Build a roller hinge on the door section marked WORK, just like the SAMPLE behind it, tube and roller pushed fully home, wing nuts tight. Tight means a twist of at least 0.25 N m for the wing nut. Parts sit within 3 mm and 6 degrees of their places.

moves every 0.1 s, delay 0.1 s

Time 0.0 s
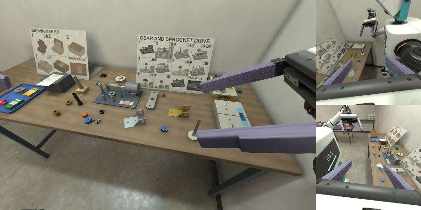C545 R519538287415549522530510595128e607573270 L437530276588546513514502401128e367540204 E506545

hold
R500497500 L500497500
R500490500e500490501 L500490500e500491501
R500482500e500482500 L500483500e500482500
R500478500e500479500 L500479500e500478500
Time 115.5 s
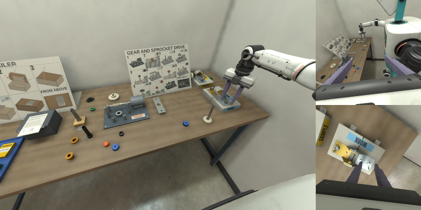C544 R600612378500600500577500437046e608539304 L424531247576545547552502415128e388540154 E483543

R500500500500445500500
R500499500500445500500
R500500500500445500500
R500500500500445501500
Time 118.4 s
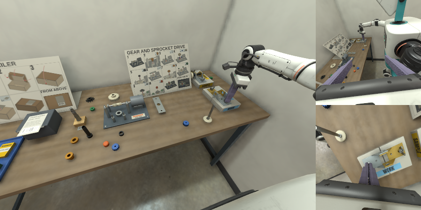C544 R600612378500600500547500588003e608539304 L424531247576545547552502415128e388540154 E483543

R500500500500555499500
R500500500500555500500
R500500500500555500500
R500500500500555499500
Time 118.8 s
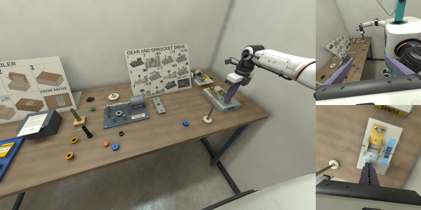C544 R600612378500600500599500512003e608539304 L424531247576546547552502415128e388540154 E483543

R500500500500555499500
R500500500500555500500
R500500500500555500500
R500500500500555500500e501496500
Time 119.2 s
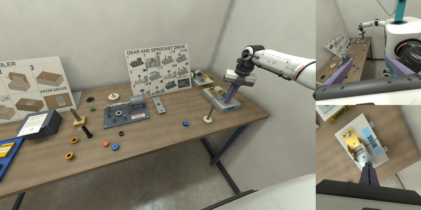C544 R600612378500600500581500442003e608539304 L424531247576546547552502415128e388540154 E483543

R500500500500555499500
R500500500500555499500
R500500500500555499500
R500500500500555499500
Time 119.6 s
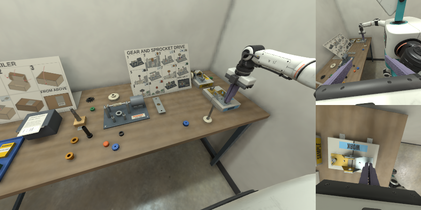C544 R600612378500600500510500400003e608538304 L424531247576546547552502415128e388540154 E483543

R500500500500555499500
R500500500500552499540
R500500500500533499540
R500500500500513500540
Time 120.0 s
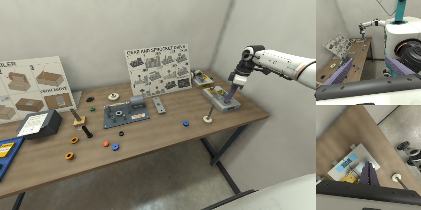C544 R600612378500600500437500423003e609539304 L424531247576546547552502415128e388540154 E483543

R500500500500504500540
R500500500499501500540
R500500500500500500526
hold
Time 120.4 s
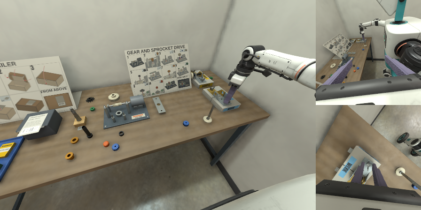C544 R600613378500600500432500427044e608539304 L424531247576546547552502415128e388540154 E483543

hold
hold
hold
R500500500499478500500
R500500500499457500500
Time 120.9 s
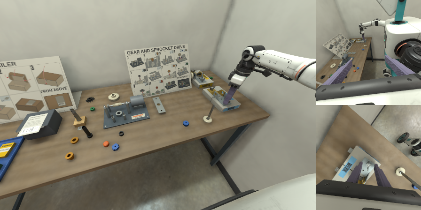C544 R600612378500600500435500424046e608539304 L424531247576545547552502415128e388540154 E483543

R499500500500450500500
R500500500501450500500
R500500500500450500500
R500500500500450500500e500497501
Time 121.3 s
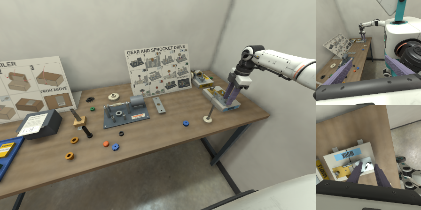C544 R600612378500600500506500400046e608539304 L424531247576545547552502415128e388540154 E483543

R500500500500450500500
R500499500500450500500
R500500500500450500500
R500500500500449500500
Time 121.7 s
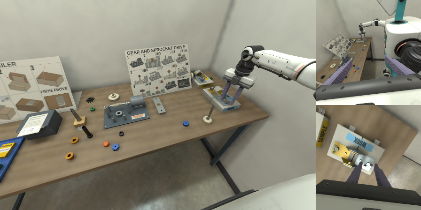C544 R600613378500600500574500433046e608539304 L424531247576545547552502415128e388540154 E483543

R501500500500450500500
R500500500500450500500
R500500500500450500500
R500500500499450500500
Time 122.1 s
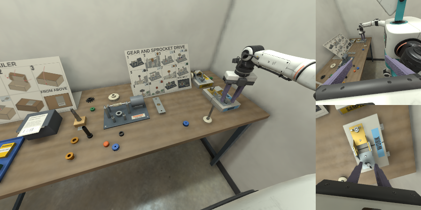C544 R600613378501600500599499515046e609539304 L424531247576545547552502415128e388540154 E483543

R500501500499450501500
R500501500500453501460
R500500500500470500460
R500499500500488500460
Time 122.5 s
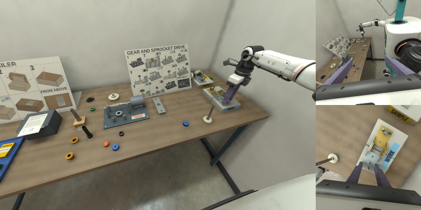C544 R600613378500600500572500569046e608540304 L424531247576546547552502415128e388540153 E483543

R500499500500496500460
R500500500500499500480
hold
hold
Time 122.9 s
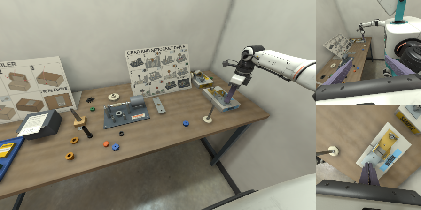C544 R600613378500600500568500574003e608540304 L424531247576546547552502415128e388540154 E483543

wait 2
R500500500500521500500e500497501
R500500500500541500500
R500500500500547500500
R500500500500547500500
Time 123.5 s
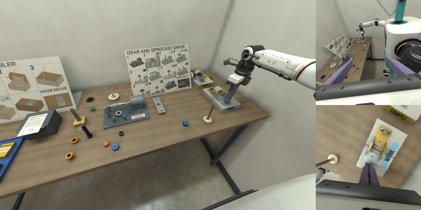C544 R600612378500600500591500541003e608539304 L424531247576546547552502415128e388540154 E483543

R500500500500547500500
R500500500500548499500
R500500500500548499500
R500500500500547500500
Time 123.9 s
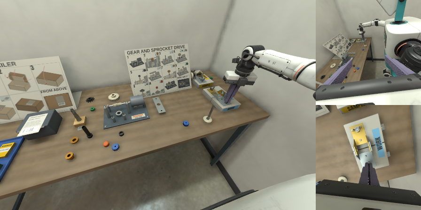C544 R600612378500600500592500461003e608539304 L424531247576546547552502415128e388540154 E483543

R500500500500547500500
R500500500500548500500e501496500
R500500500500548499500
R500500500500545499500
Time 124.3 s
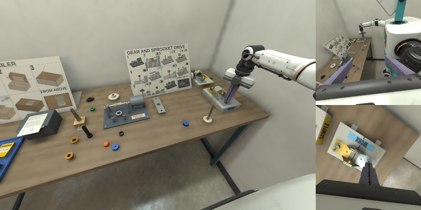C544 R600612378500600500550500413003e608538304 L424531247576546547552502415128e388540154 E483543

R500500500500532499500
R500500500500518499500
R500500500500513499500
R500500500500512499500
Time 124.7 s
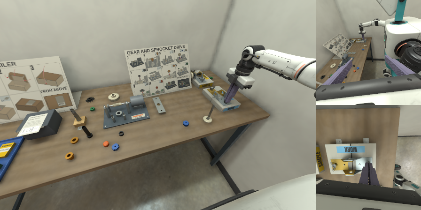C544 R600612378500600500509500400003e608538304 L424531247576546547552502415128e388540154 E483543

R500500500500512500500
R500500500500512500500
R500500500500512499500
R500500500500512499500
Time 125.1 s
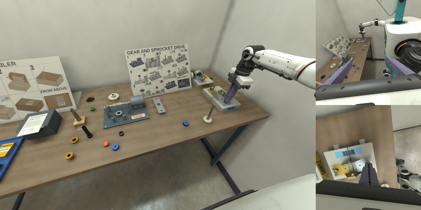C544 R600612378500600500490500401003e608538304 L424531247576546547552502415128e388540154 E483543

R500500500500512500500
R500500500500512500500
R500500500500513500500
R500500500500513500500
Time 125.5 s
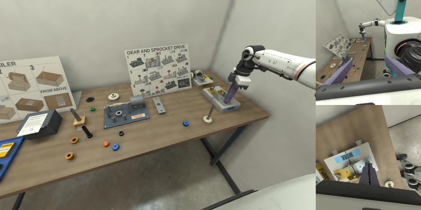C544 R600612378500600500473500404003e609538304 L424531247576546547552502415128e388540154 E483543

R500500500499513500500
R500500500499513500500
R500500500500511500500
R500500500500499500500
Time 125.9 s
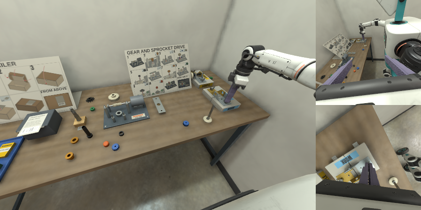C544 R600612378500600500460500409003e608539304 L424531247576546547552502415128e388540154 E483543

hold
hold
hold
hold
R500500500500502500500
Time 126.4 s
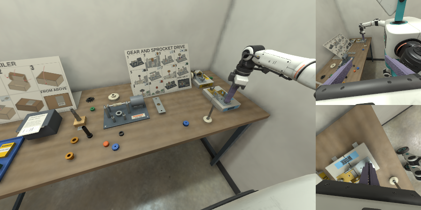C544 R600612378499600500461500408003e608539304 L424531247576545547552502415128e388540154 E483543

R500500500500506500500
R500500500500509500500
R500500500500510500500
hold
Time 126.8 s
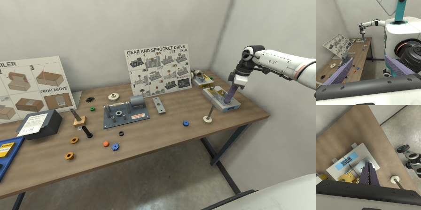C544 R600612378500600500454500411003e608539304 L424531247576546547552502415128e388540154 E483543

hold
R500500500499503500521
hold
R500500500500503500500
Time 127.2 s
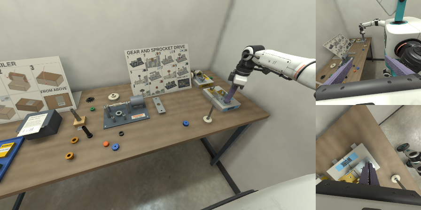C544 R600612378500600500453500412003e608539304 L424531247576546547552502415128e388540154 E483543

hold
hold
hold
hold
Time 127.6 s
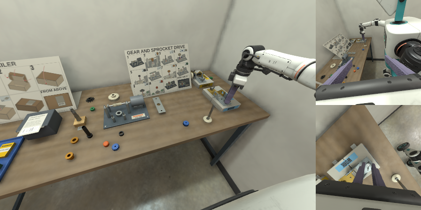C544 R600612378500600500451500413024e608539304 L424531247576546547552502415128e388540154 E483543

hold
R500497500
R499492500
R496484499500498499500
R492476496499494498500
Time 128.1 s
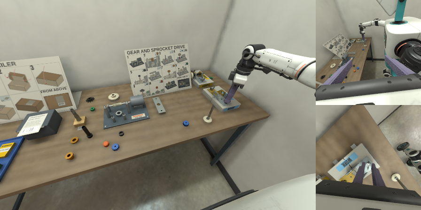C544 R599610378500600500451500413024e609537304 L424531247576546547552502415128e388540154 E483543

R481472492498487497500
R470471488498480494521
R459474485498473492500
R452478482498468491500
